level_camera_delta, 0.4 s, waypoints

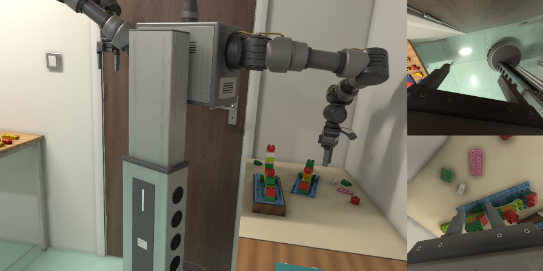R 547 394 1236, 0 100 0, -55 0 -83, 47. L -464 70 1540, 0 100 0, 84 0 -55, 110. Base. Camera 496, 1 24 97, 100 -6 0

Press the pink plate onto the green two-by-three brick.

R564544428500523500500 L500500501 B500500500
